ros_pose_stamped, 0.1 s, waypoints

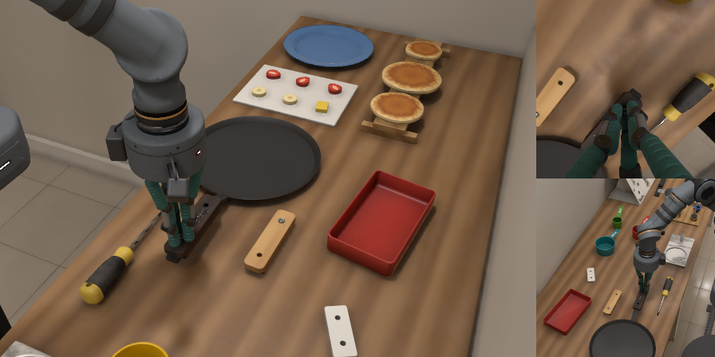R 420 157 64, 1 0 -100, -13 -99 0, 10. Camera 758 -301 647, -30 70 -65, 91 40 1
pose: {position: {x: 0.4204, y: 0.1566, z: 0.0642}, orientation: {x: -0.998, y: 0.064, z: -0.003, w: 0.002}}
gripper: {position: 0.0095}

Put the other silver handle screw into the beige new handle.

pose: {position: {x: 0.4200, y: 0.1563, z: 0.0642}, orientation: {x: -1.000, y: 0.021, z: -0.003, w: 0.002}}
gripper: {position: 0.0067}
